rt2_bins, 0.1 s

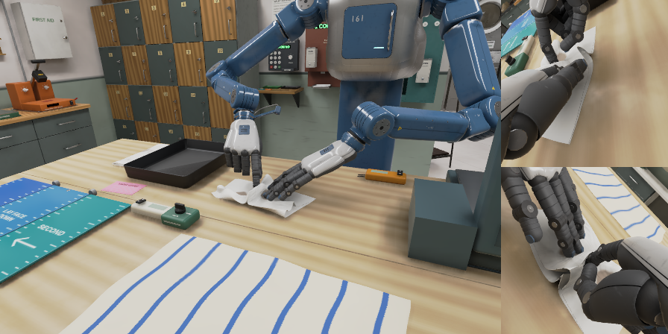R 662 -263 14, 0 0 -100, 92 39 0, 0, tips 46 111 134, 41 156 172, 8 57 91, -14 54 83, -31 53 77. L 672 -42 -14, 0 -1 -100, -39 92 -2, 41, tips 79 -148 105, 38 -204 137, 6 -217 147, -25 -205 138, -57 -174 121. Camera 1476 151 417, -83 -42 -37, -44 90 -4

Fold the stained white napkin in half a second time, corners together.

0 128 128 128 128 128 128 255 128 128 128 128 128 128 128 128 128 128 128 128 128 128 128 128 128 128 128 128 128 175 128 128 128 128 128 128 128 127 126 128 128 128 128 128 128
